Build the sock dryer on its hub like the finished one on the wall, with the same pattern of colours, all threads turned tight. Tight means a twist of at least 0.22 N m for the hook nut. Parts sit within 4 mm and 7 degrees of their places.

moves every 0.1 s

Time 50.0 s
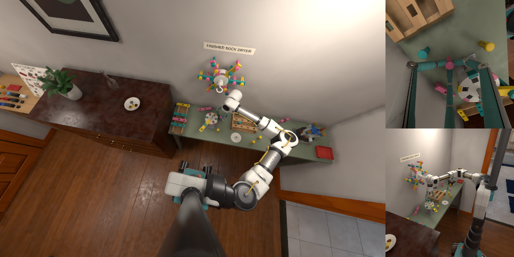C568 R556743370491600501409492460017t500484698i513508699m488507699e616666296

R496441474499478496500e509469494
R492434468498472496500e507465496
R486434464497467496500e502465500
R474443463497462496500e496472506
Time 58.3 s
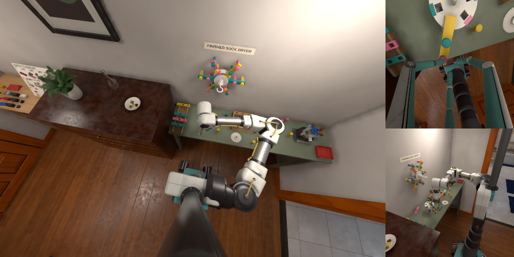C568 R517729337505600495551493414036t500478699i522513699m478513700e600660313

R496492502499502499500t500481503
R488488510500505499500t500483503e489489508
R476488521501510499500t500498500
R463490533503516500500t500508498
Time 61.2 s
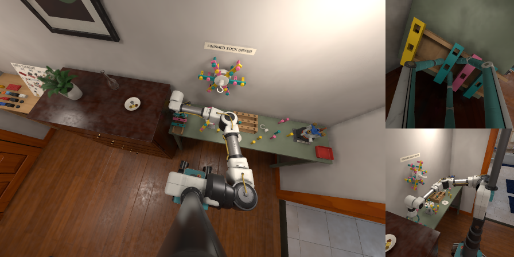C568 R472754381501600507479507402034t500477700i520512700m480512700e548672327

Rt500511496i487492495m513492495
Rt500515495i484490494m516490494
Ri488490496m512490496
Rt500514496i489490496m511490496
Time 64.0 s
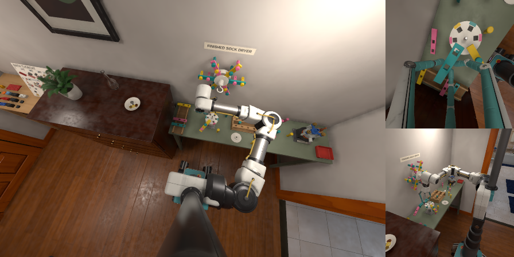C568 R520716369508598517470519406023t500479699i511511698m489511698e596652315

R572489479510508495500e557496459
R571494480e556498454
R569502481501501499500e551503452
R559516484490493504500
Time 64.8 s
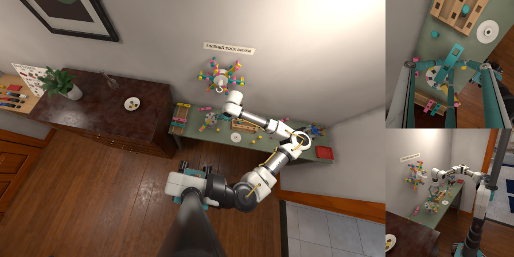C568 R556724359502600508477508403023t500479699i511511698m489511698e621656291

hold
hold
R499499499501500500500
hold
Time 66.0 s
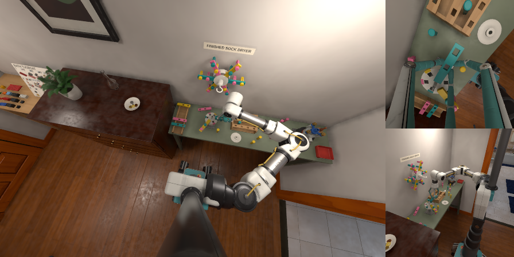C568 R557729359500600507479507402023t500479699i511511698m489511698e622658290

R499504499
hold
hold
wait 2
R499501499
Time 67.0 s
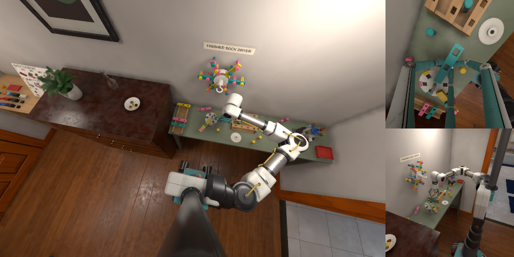C568 R557732359500600506479506402023t500479699i511511698m489511698e622660290

R499504500
R499504500
R499504499
hold
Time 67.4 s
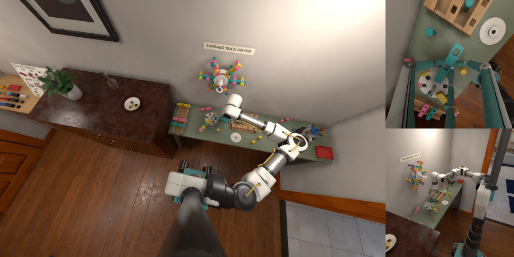C568 R557734359499600507479506402023t500479699i511511698m489511698e622661290

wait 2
Rt500508498i496494498m504495498
Rt500503499i499498499m501498499
Rt500499500i501500500m499500500
Rt500499500i501501500m499501500
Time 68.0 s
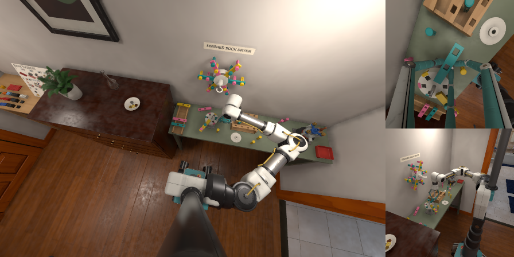C568 R557734359499600507479506402025t500477699i512511698m488511697e622661290

Rt500499500i502501500m498501500
Rt500498500i502501500m498501500
Rt500494500i507503501m493503501
Ri509502501m491502501
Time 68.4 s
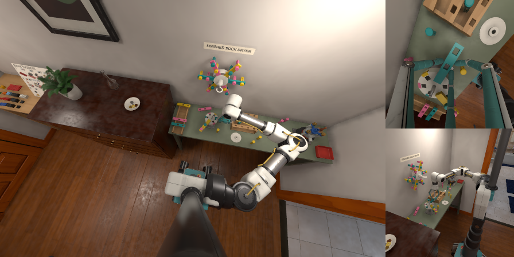C568 R557734359499600507479506402032t500474699i515513698m485513698e622661290

Rt500498500i508501501m492501501
Ri505500501m495500501
Ri503500501m497500501
hold
hold
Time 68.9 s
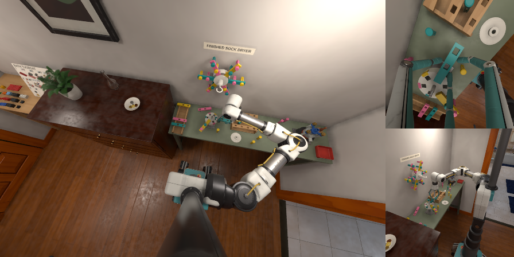C568 R557734359499600507479506402044t500472699i524514700m476514699e622661290

R497488496500503501500t500504500i496498500m504498500
R495480491500508502500
R489481479500518504500t500499500i500499500m500499500
R483492467500528505500t500504499i494496498m505497498e510498486
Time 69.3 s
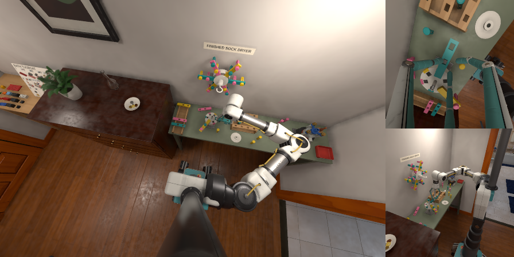C568 R555729355497600507467506406038t500474699i521512699m478512699e623660288

R481507463499534506500t500502500i499499500m501499500
R483517466498535507500t500503500i496498499m504498499
R488525476498528506500t500507499i491495498m510494498
R493527487498519504500t500500501i502501501m499501501
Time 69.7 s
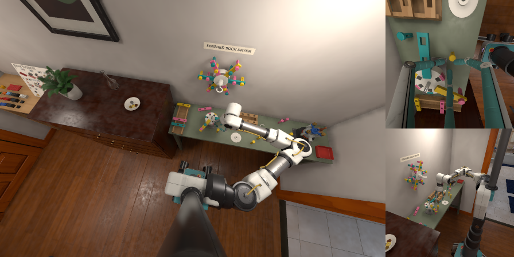C568 R549735345493599507435501424021t500481698i513508698m487508697e626662284

R496520494
Rm493504502
hold
Rt500499500
hold
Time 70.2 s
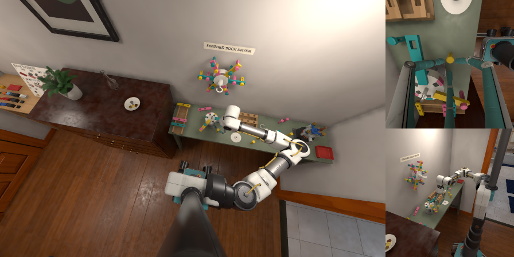C568 R549739344492599507431500427034t500476700i520511700m480512700e626665283

hold
R499507500
R499515500501501500500
R499521500
R499519500t500504500i497498500m503498500
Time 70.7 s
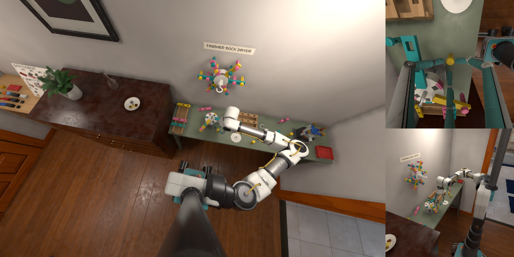C568 R549742344492599507431500427034t500476700i520511700m480512700e626668283

R499515499500500500500t500506500i495497500m505497500
R499510499t500506500
R499506499t500506500i495497500m505497500
Rt500506500i495497500m505497500
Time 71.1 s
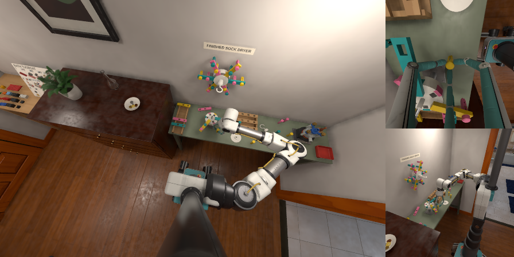C568 R549747344492599507431500428023t500483700i516509700m484509700e626670282

Rt500501500i499500500m501500500
Rt500507497i490495496m509495496
Rt500515494i482489492m518489492
Rt500520492i475485489m525485489
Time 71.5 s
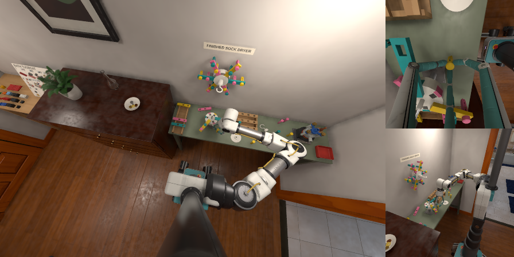C568 R549748344492599507431500428018t500486699i513508699m486508699e626670282

hold
Rm524485489
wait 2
R499484500500506500500
R500468500499514500500
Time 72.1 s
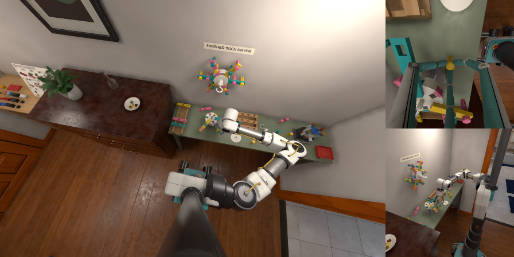C568 R549747344492599507430500428017t500486699i513508699m487508699e626670282

R502450502499527500500e504476501
R504442503498537501500
R508443506498543501500
R513450509497546502500
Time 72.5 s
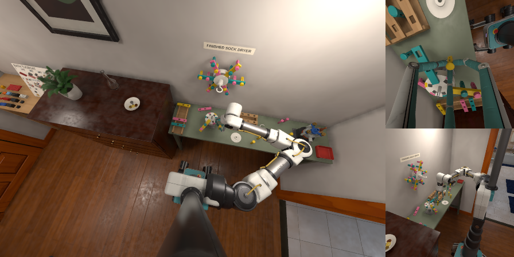C568 R551730346494599508409498459017t500486699i513508699m487508699e627662283

R520460514497546502500
R525469519498547502500
R528476521499547501500
R528482521499547501500e502490497
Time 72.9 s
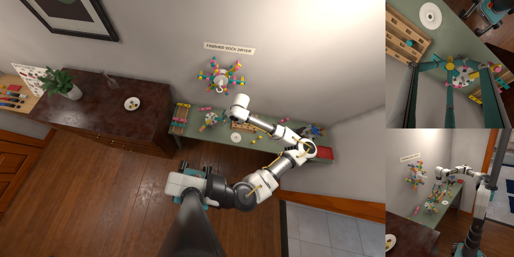C568 R559719351496600508401495512017t500486699i513508699m487508699e627657283

R524486518499547501500
R519489514500546501500t500517494i476486489
R512494509500546501500
R507497506501543501500
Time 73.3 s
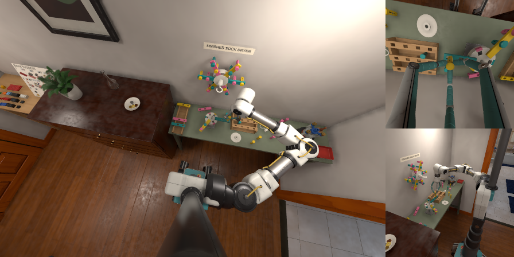C568 R566715357499600509421494561017t500486699i513508699m486508699e627655283

R503505503501535501500
R501511501501525501500
R500511500500514501500
hold
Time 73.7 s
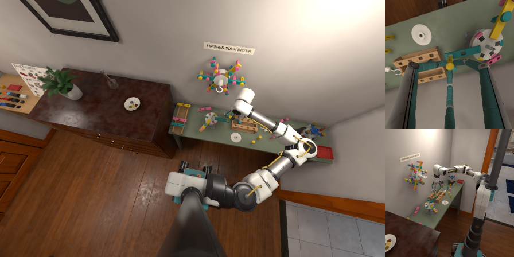C568 R568717358501600509445493583017t500486699i513508699m486508699e627657283

hold
R498499499
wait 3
R499499499500501500500
R499499499500502500500
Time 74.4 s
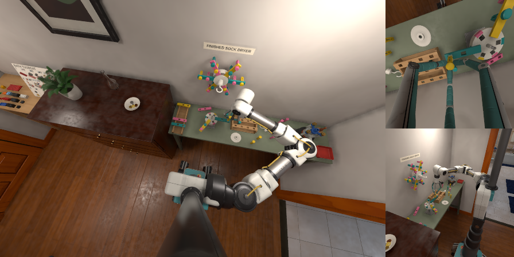C568 R568719358501600509447493585017t500486699i513508699m486508699e627657283

R498500499499504499500
R498502499
R498504499
R498505499m525484488
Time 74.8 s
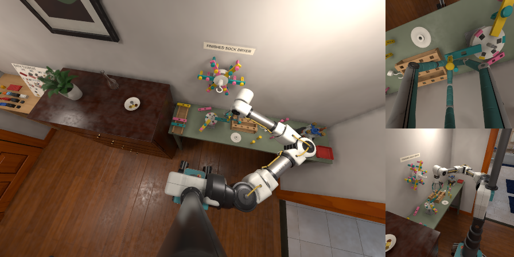C568 R568719358502600508450494587017t500486699i513508699m486508699e627657284

R499505499
R498504499
hold
hold
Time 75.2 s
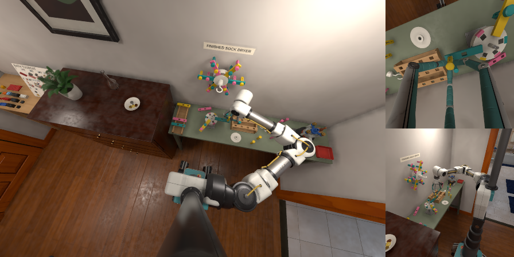C568 R567721358502600508450494587017t500486699i513508699m487508699e626658284

hold
hold
hold
R499507499500500501500
R499515500e503505495
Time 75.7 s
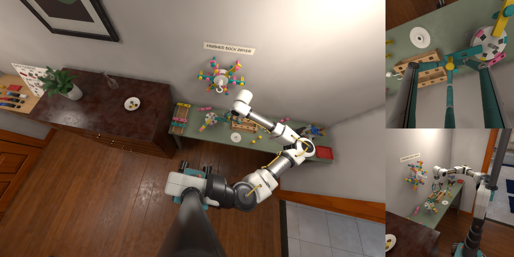C568 R567722358502600508450494587017t500486699i513508699m487508699e627658284

R499523499e502508496
R498527500
R497526500
R497522499
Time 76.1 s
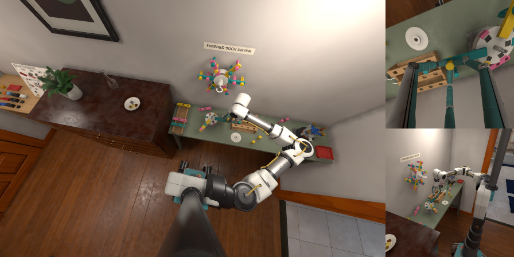C568 R567730358501600508451494587017t500486699i513508699m487508699e627661284

R498514499
hold
hold
R499502499t500513496i483489493m519489492
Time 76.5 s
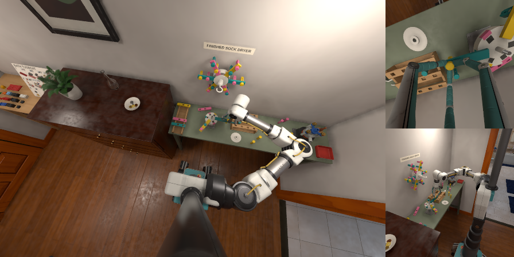C568 R567732358501600508451493587017t500486699i512508698m486508699e627662284

R499501499t500504499i494496498m507496498
Rt500499500i501500500m499500500
Rt500499500i501501500m499501500
Rt500499500i502501501m499501500
Rt500498500i502501501m499501500
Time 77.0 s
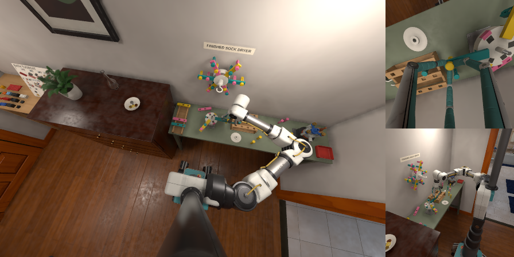C568 R567732358501600508451493587021t500484699i513508698m484509699e627662283

Rt500496500i505502501m497502500
R499500500i505503501
R499496500t500499500i506503501m499501500
R500487499
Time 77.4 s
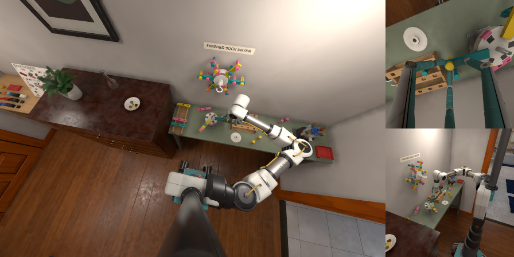C568 R567731358501600508451494587027t500480699i515509698m481511699e627662283

R499480501i505503502
R496480505t500499500i501500501
R493487510
R490495513t500498500
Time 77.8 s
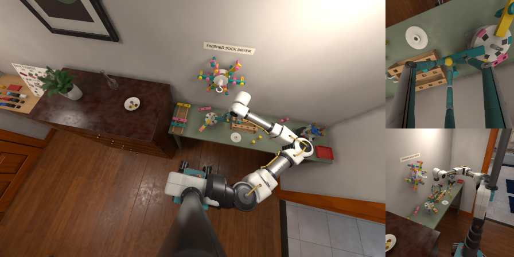C568 R566726359501600508450493587030t500480699i519511700m482511699e626660285

R491500512m499500500
R493502508
R497505503
R498506500
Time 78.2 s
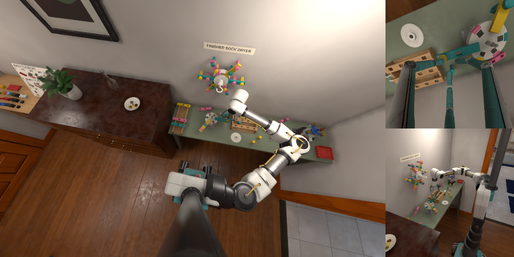C568 R564727363501600508451494587031t500478699i519511700m481511699e624660288

R498508499
R498508499
R498509499t500499501
hold
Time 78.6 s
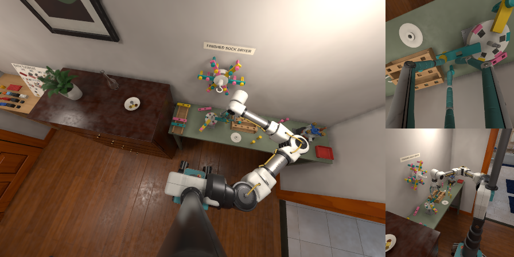C568 R564729363501600508451494587031t500479699i519511700m481511699e623661288

R498506499t500498501
Rt500498502
Rt500497502
hold
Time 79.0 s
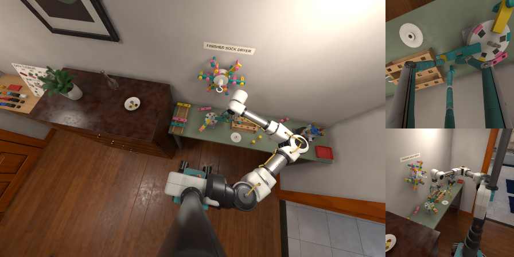C568 R565729364502600508450494587030t500479699i519511700m481511699e623662289

R498505499t500495502i501501500m499501500
R498501499t500488502i506504500m494504500
R498494498t500487502
R492485493502505499500t500486502i504502500
R484477485504512496500t500490501e499487503
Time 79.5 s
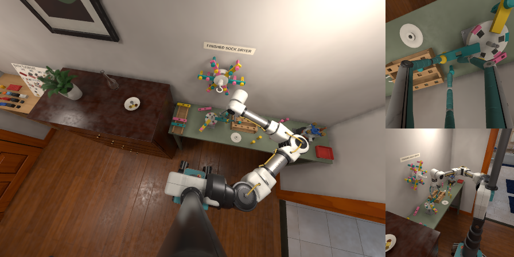C568 R564727362502600508451494587048t500467701i525515700m475515700e623661288

R469471476507523492500t500501499
R456470468509532488500t500505499
R445472469513538488500t500506499e469474537
R438474476515540489500e454457547
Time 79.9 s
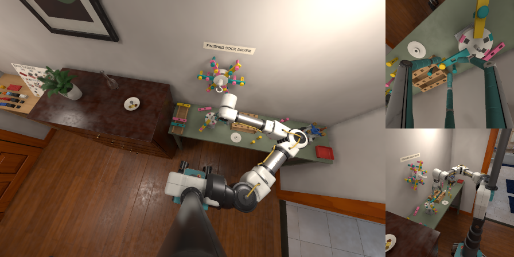C568 R552718354516598515480489597046t500469700i525514700m475515700e617655296

R435482496516536494500e444445548
R434490517515530499500e441459545
R437499538513524504500e443483539
R440504549511518507500e448503533
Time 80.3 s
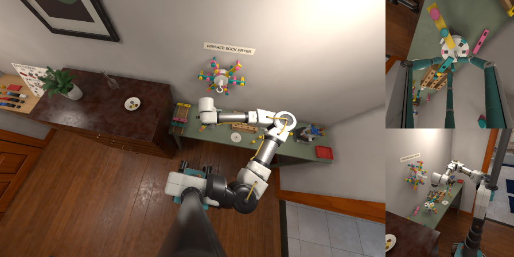C568 R532714358528593523515472595046t500471700i525514700m475515700e599641313

R443506554510515508500e451509528
R444507555510513509500
R444507555510513509500
R444508556510513510500
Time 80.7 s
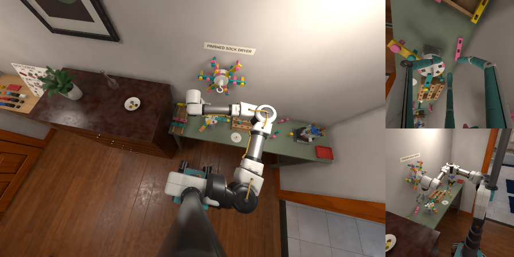C568 R514716377524593529534464587046t500471700i525514700m475515700e581644322

R443509555508513511500
R442511553507514512500
R440518546503516516500
R438526537498520520500
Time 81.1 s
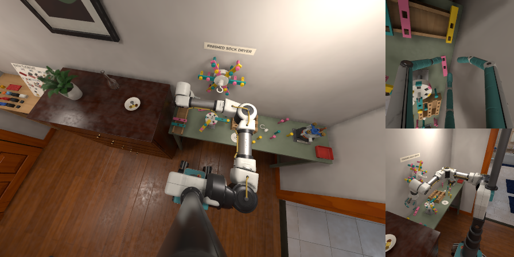C568 R494720395517593532553464577046t500471700i525514700m475515700e562651327

R441535528493524522500
R447540521490528522500
R465541516492532515500
R485540513496536506500
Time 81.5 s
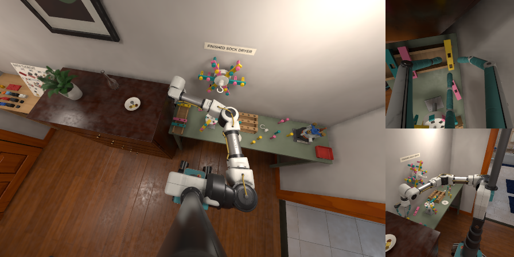C568 R476733403502598519580487558046t500471700i525514700m475515700e544662328

R499536509499532499500
R504532506500524496500
R503522503501513497500
R502512501
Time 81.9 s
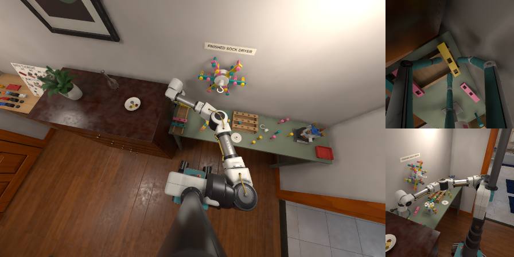C568 R477744406510598516594486531046t500471700i525514700m475515700e533668326

hold
hold
hold
R502507498500501500500
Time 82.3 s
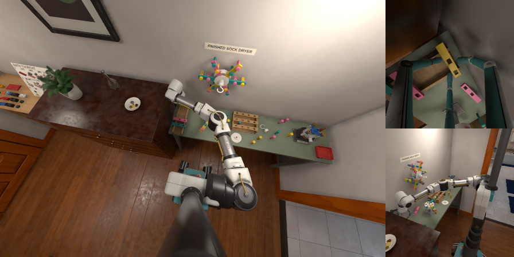C568 R477745406510598517594485530046t500471700i525514700m475515700e532669326

R503515498e497506500
R503520498499501499500e495508497
R502519498t500503500i497498500m502498500e494507497
R500515498t500505500i495497500m504497500
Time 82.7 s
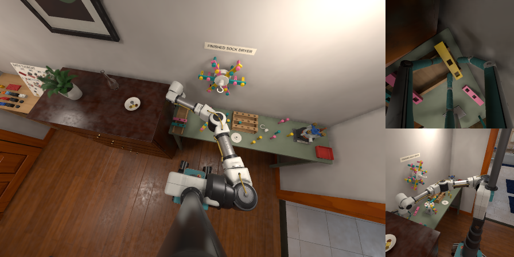C568 R478750406511598516595485529045t500471700i525514700m475515700e532671326

R500511498500500500500t500505500m504497500
Rt500505500i495497500m505498500
Rt500501500i499499500m501500500
Rt500504499i492496498m506497498
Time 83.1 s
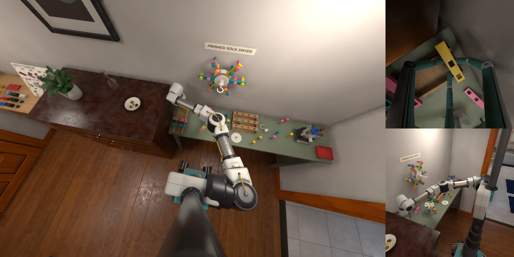C568 R478754406511598516594485529034t500477700i520512700m480511700e531672326

Rt500509497i486492495m513493496
Rt500511496i484491494m514492495
Rt500507498i487492496m508498498
Ri487491495m506502499
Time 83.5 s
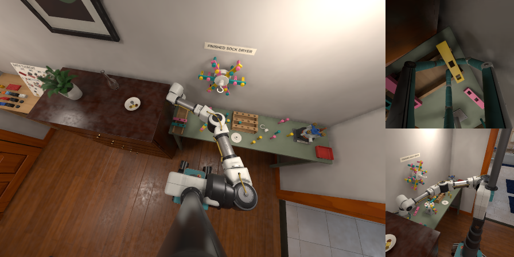C568 R478754405511598516595485529026t500482698i519512699m484505697e531672325

Rt500504499i487490495m506504499
Ri487489495
Rm507504499
R502492497502498500500
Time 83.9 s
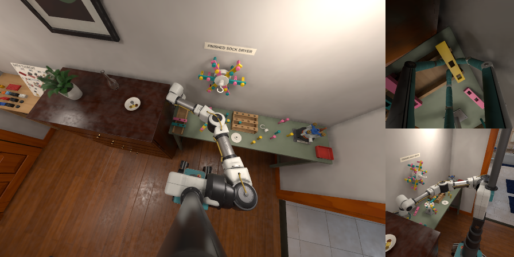C568 R478754405511598516595485529026t500481698i520511699m484507698e531672325

R506480494506495500500
R514467489511491500500i487493496m507498498
R521460484516487500500
R526458479520484499500e580485500
